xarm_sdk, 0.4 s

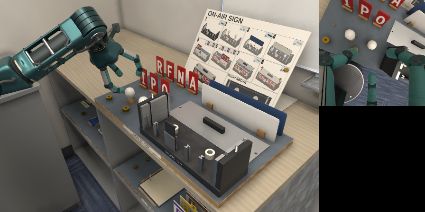R 439 113 175, 44 14 -89, 27 -96 -2, 66, tips 0 -41 152, 36 21 152, -36 21 152. Base. Camera 313 -598 555, 25 78 -57, 94 -34 -6
arm.set_servo_cartesian([439.3, 112.7, 175.3, -178.7, -27.5, 14.8])
arm.set_gripper_position(380)
arm.move_thumb(0.0, -41.3, 152.3)
arm.move_index(35.9, 20.7, 152.0)
arm.move_middle(-35.7, 20.6, 152.0)
base.move(0.0, 0.0, 0.0)

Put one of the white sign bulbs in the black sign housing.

arm.set_servo_cartesian([475.0, 121.4, 142.6, -179.2, -15.5, 11.7])
arm.set_gripper_position(381)
arm.move_index(36.2, 20.6, 152.0)
arm.move_middle(-36.1, 20.5, 152.1)
